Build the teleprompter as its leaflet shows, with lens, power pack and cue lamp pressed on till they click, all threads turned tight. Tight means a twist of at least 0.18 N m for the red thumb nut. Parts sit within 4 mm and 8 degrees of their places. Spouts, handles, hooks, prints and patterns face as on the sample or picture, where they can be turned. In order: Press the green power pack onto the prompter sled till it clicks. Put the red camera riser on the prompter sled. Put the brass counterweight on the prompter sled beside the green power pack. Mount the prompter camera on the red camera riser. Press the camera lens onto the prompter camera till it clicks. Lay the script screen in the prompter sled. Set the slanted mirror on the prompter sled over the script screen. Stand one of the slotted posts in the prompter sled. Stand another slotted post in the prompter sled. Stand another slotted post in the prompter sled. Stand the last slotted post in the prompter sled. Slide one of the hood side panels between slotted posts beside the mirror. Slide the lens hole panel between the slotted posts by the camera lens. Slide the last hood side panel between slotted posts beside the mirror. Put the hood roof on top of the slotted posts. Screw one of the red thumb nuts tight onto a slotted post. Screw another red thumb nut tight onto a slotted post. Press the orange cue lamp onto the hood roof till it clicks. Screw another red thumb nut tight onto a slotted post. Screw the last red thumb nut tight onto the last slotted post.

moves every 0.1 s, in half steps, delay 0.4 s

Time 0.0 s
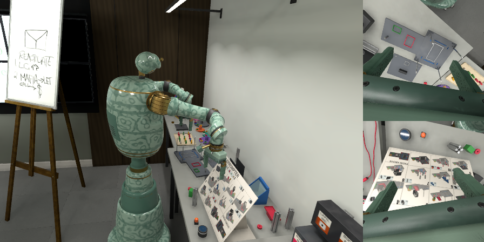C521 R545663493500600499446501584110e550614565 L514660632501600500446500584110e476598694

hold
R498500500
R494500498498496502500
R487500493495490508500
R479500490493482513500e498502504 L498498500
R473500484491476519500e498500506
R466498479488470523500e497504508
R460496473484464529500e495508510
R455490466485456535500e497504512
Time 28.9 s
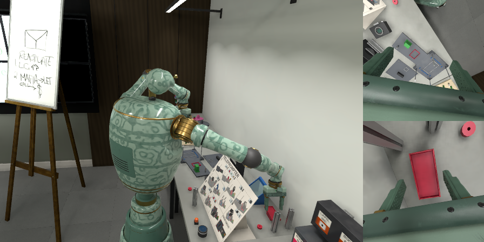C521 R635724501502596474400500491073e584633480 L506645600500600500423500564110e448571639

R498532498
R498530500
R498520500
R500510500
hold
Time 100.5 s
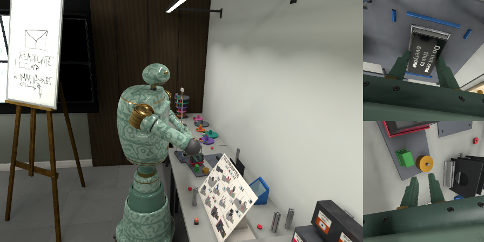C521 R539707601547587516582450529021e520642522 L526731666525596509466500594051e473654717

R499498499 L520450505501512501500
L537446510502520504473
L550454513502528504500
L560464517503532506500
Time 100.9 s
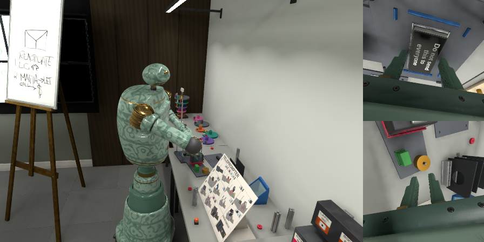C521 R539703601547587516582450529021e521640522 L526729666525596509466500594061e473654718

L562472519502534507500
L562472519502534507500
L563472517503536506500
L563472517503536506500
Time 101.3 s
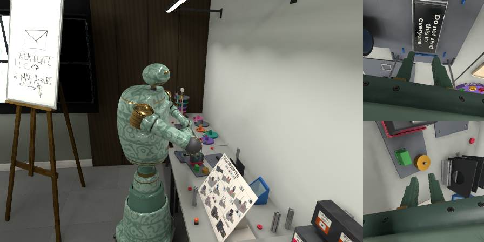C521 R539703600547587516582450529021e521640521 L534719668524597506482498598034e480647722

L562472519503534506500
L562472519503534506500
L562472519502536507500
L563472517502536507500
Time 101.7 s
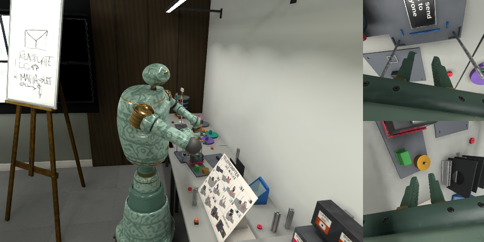C521 R539703600547587516582450529021e521640521 L547713672520598503508495600034e488643723

L563472517503534506500
L560472517503534506500
L555474518503532506500
L549476515503530503500
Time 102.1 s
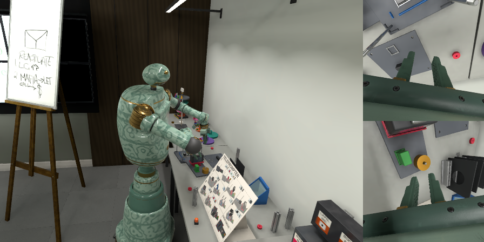C521 R539703600547587516582450529021e521640521 L562706677515599500536495593034e497643720

L540482512503522503500
L527488509503516503500
L514492505
hold
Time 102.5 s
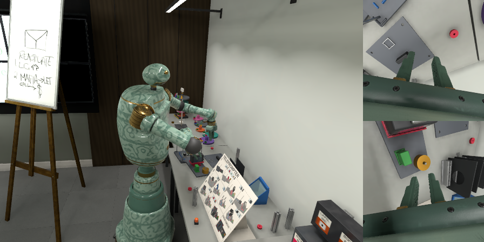C521 R539703600547587516582450529021e521640522 L574701680510599499557495582034e505644715

hold
hold
L500500500 B501497498
B505487492
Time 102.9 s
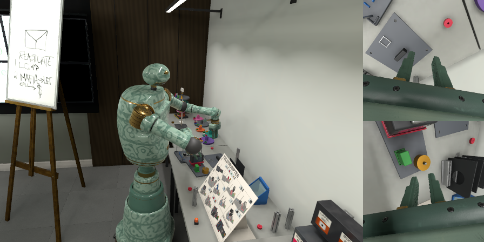C521 R539703600547587516582450529021e521640522 L578699682509600499563495578034e508645713

B511473484
B516460476
B520451470
B521446466
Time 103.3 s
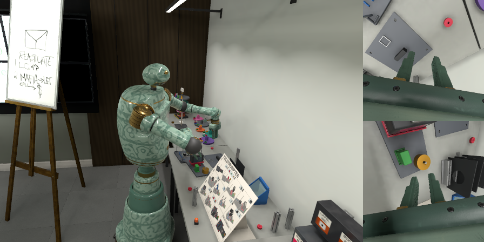C521 R539703600547587516582450529021e521640521 L579700681509600499563495577034e508645713

B521445466
B519450469
B517458474
B512470482
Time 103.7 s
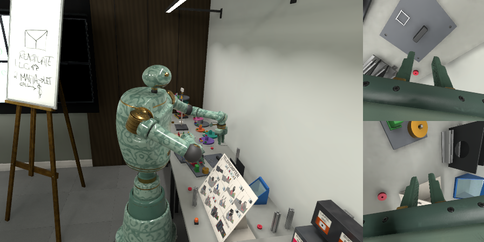C521 R542703574548587512584450523021e519640500 L588699652509600499569495573034e519645693

B507483490
B503492495
B506491493
B511482487
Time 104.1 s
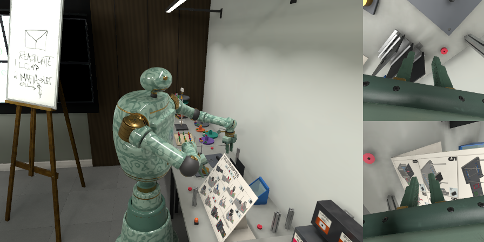C521 R544703544549587508585450515021e514640472 L596699618509600498575495566034e531645663

B517473481
B522465476
B525460473
B526457471
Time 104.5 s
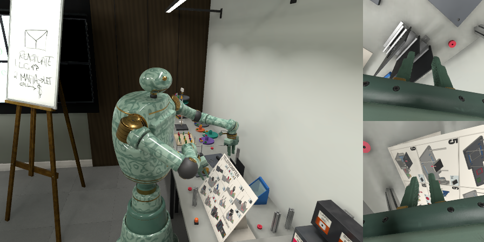C521 R544703538549587507586450514021e512640464 L598699611509600497576495565034e534645655

B525458471
B524460473
B521466477
B517473481
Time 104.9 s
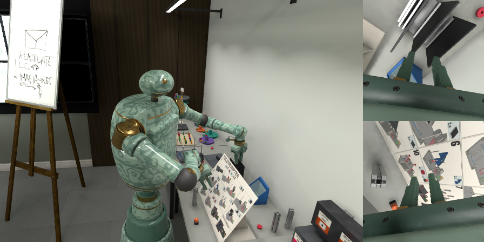C521 R546703510549587503587450506021e508640438 L606700577508600497581495558034e547645627

B511482487
B505491494
hold
hold
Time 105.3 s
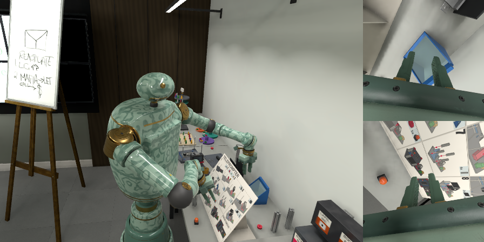C521 R546703486550587500587450500021e503640418 L611699549508600497585495552034e555645603

hold
hold
hold
hold
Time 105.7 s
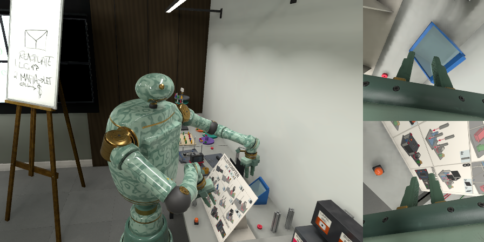C521 R546703483550587499587450499021e502640415 L611699545508600496586495551034e556645599

hold
L511500500502506501500
L525500497501514503500
L540502497503522503500
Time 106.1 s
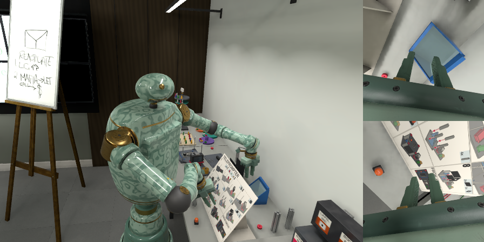C521 R546703483550587499587450499021e502640415 L611699545508600496586495551034e556645599

L549502496503526503500
L557502498503530503500
L559504498505532504500
L557506498505532504500
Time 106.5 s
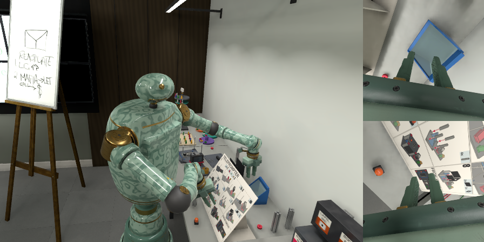C521 R546703483550587499587450499021e502640415 L614700545507600497589496545034e557645597

L554508496504530502500
L539514499504522502500
L528520501502516501500
L515516500
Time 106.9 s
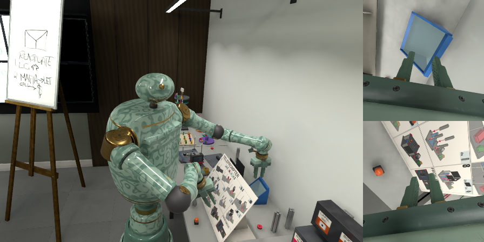C521 R546703483550587499587450499021e502640415 L626701545502600498597498525034e563647586

L504506500501502498500
hold
hold
L500516500
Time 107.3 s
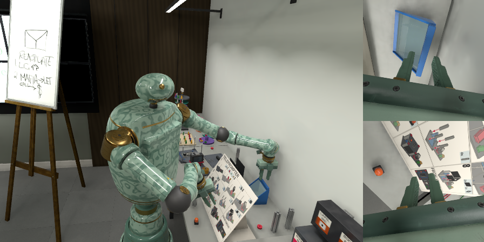C521 R546703483550587499587450499021e502640415 L634704545500600500600500510034e568646575

L501532498501502498500
L500536496
L499528497
L498514499
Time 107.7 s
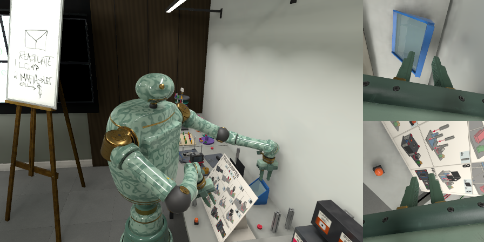C521 R546703483550587499587450499021e502640415 L634705545501600500600499510034e568646574

L498504499
hold
hold
hold
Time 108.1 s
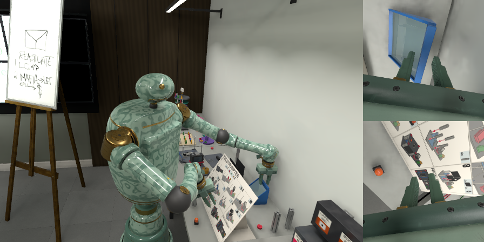C521 R546703483550587499587450499021e502640415 L635712544501600500600499509034e567648571

hold
hold
L500498500
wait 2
L498498499499500502485
L498500499501500503466
L498500499
L498500499500500500500
hold
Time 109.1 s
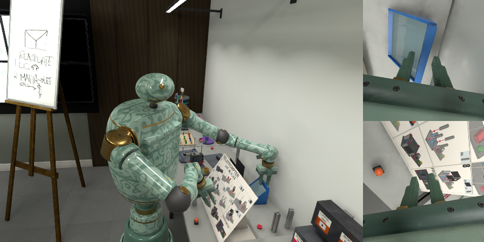C521 R546703483550587499587450499021e502640415 L635712544501600500600499509034e567648571

L499496502
L499480502
L497458501500496500500
L488434502500488500500
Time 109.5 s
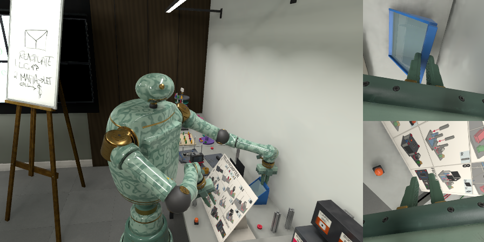C521 R546703483550587499587450499021e502640415 L634712544500600500600500509011e567648571

L481416505500480500500
L472410506500472500500
L466410508499466502500
L464410509499462502500
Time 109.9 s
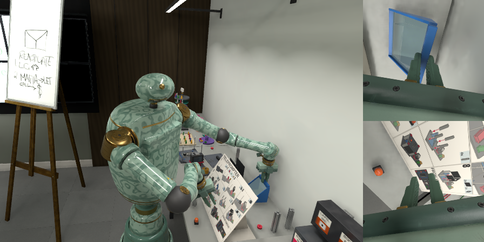C521 R546703483550587499587450499021e502640415 L634706544500600500599500511011e568647572

L464410509501462503500
L466416508501464503500
L472426506499468502500
L476442505499474502500
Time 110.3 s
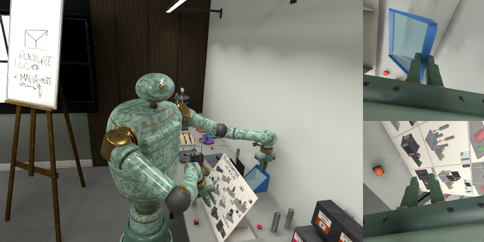C521 R546703483550587499587450499021e502640415 L627685545501600500594499535011e567640585

L483456504499480502500
L490476502
hold
hold
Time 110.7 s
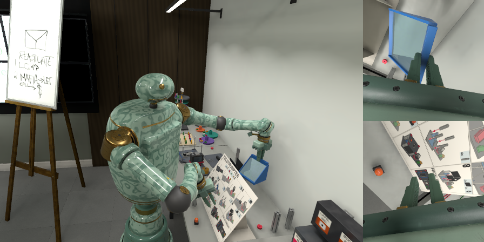C521 R546703483550587499587450499021e502640415 L622671546501600500584499554011e567633591

hold
B500500502
B500500508
B499500518
B498500528
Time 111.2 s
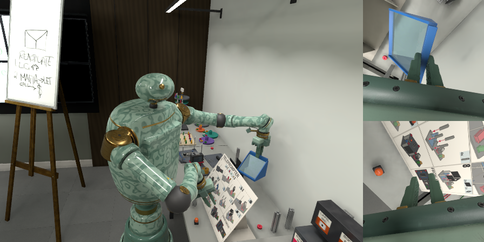C521 R546703483550587499587450499021e502640415 L620667547500600500580500559011e567629593

B498500537
B498500545
B498500553
B497499561
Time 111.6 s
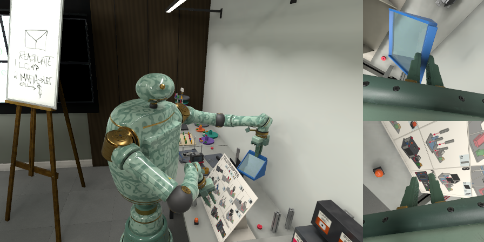C521 R547703486550587501587450502021e506640417 L619667553500600500578500562011e563629598

B497499568
B496500572
B496500577
B496500581
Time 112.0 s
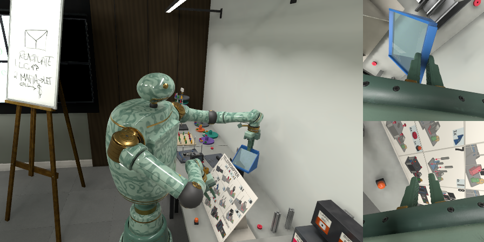C521 R548703497549587506586450513021e515640423 L612667571500600500571500571011e552629609

B497499582
B496499583
B496499584
B496500582
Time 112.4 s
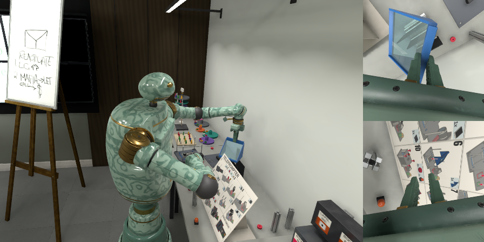C521 R548703516547587517581450530021e530640437 L594667603500600500554500584011e528629627

B496500579
B496500576
B497500571
B497499566
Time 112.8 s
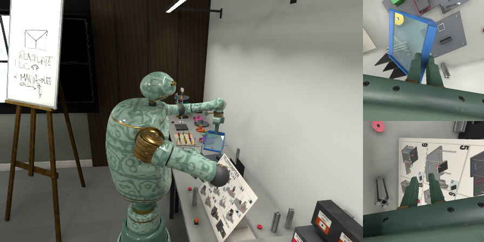C521 R542703538541587527572450549021e545640457 L566667633500600500532500595011e496630640

B497499560
B497500552
B498500544
B499500535
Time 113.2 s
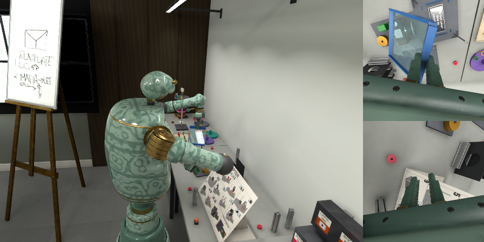C521 R531703558533587537557450565021e554640483 L531667656500600500508500600011e458629646

B499500526
B499500516
hold
hold
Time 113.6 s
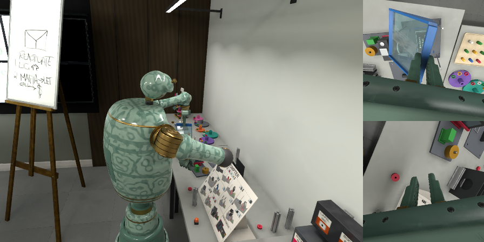C521 R523703568528587541548450572021e556640494 L510667665500600500494500600011e442629646

hold
hold
hold
hold
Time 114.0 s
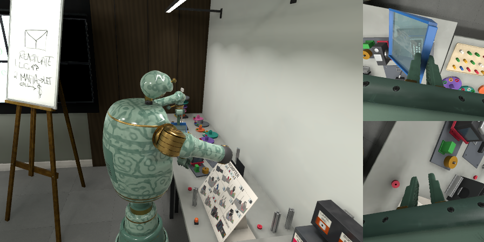C521 R519703571526587542544450575021e556640499 L501667668500600500489500599011e435629645

L515502506500494500500
L532506514500488500500
L547524520500484500500
L552542523502482500500
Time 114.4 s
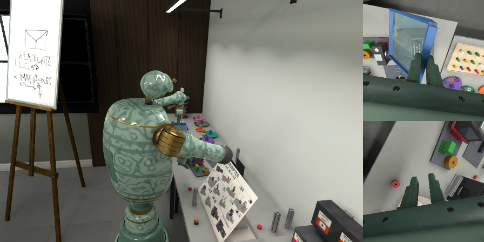C521 R520703571526587542544450575021e556640499 L501667667500600500489500599011e435629645

L547564522502484500500
L541580519502486498500
L534588516502488498500
L530588514502488500500
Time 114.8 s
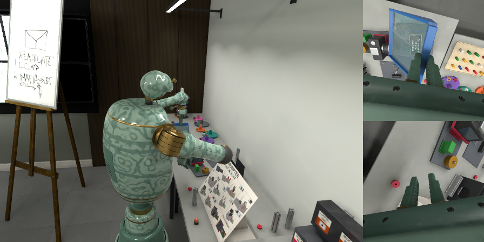C521 R520703571526587542544450575021e556640499 L507669670500600500482500598011e442631644

L526584513502490500500
L519576510502494500500
L511560505
L504544501502498498500
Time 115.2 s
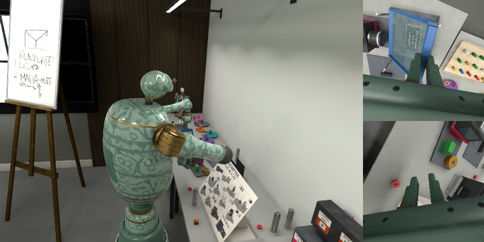C521 R520703571526587542544450575021e556640499 L517687675500600500470500595011e456639638

L500524500
hold
hold
hold
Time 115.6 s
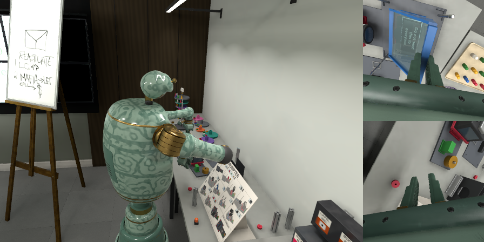C521 R520703571526587542544450575021e556640499 L521701676499600500467500594011e462641635

L500504502500500502500
L500510502499500504500
L500510500
L500508500
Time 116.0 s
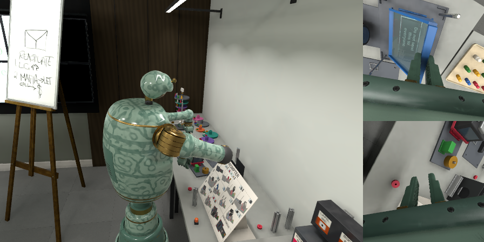C521 R520703571526587542544450575021e556640499 L521704677500600501466499594011e462642634

L500506500
L500506500
L500506498
L500506498
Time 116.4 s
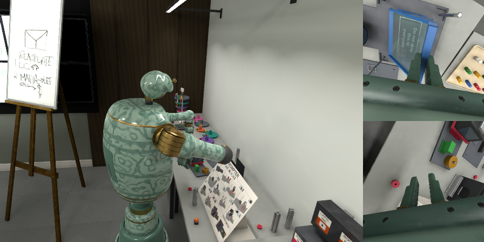C521 R520703571526587542544450575021e556640499 L521706677498600500466499594011e465642633

hold
hold
hold
hold
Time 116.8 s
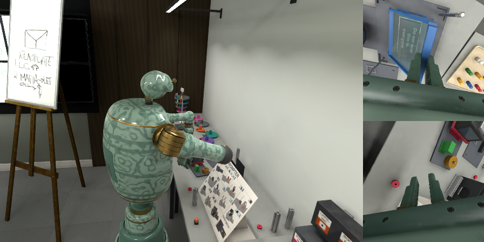C521 R520703571526587542544450575021e556640499 L521708677499600500466500594011e466642632

hold
L496498501
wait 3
R513488490502506502500 L498500498500500502510
R530478480504514503524 L498496498
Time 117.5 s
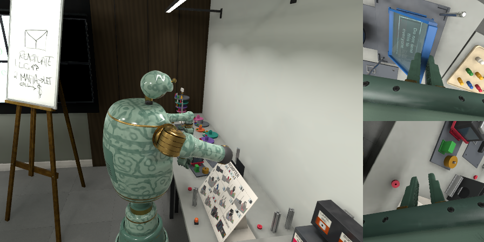C521 R520703571526587542544450575021e556640499 L521708677499600500466500594011e465642632

R548466469507522505500 L498478498
R561458462509526507500 L500458498
R571450454511530509500 L500450498
R576448451511534509500 L500454498
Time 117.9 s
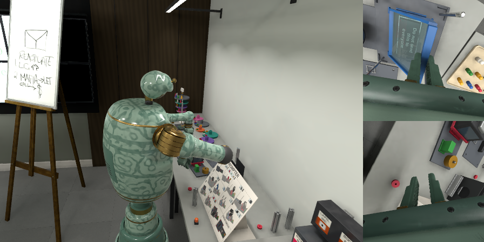C521 R521702570526587542545450574021e557640498 L521708677499600500466500594020e465643632

R578446449511536509500 L500472498
R578446449511534509500 L500490500
R578446451511534509500
R578446451511534509500e512470422
